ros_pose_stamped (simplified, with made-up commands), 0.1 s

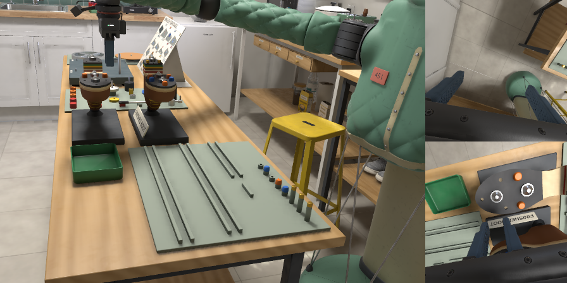R 863 -380 1045, 1 0 -100, -14 -99 0, 25. L 562 563 1158, 0 0 -100, 0 -100 0, 110. Base. Camera 1142 788 1306, -44 -81 -39, -89 45 7
right_pose: {position: {x: 0.8627, y: -0.3803, z: 1.0445}, orientation: {x: 0.997, y: -0.072, z: 0.004, w: 0.002}}
right_gripper: {position: 0.0250}
left_pose: {position: {x: 0.5620, y: 0.5633, z: 1.1577}, orientation: {x: 1.000, y: 0.000, z: 0.000, w: 0.001}}
left_gripper: {position: 0.1100}
base: {forward: 0.0000, left: 0.0000, turn_left: 0.000}

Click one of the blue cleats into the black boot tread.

right_pose: {position: {x: 0.8216, y: -0.3327, z: 1.0425}, orientation: {x: 0.999, y: -0.047, z: 0.001, w: -0.002}}
left_pose: {position: {x: 0.5639, y: 0.5629, z: 1.1564}, orientation: {x: 1.000, y: 0.000, z: -0.001, w: 0.000}}
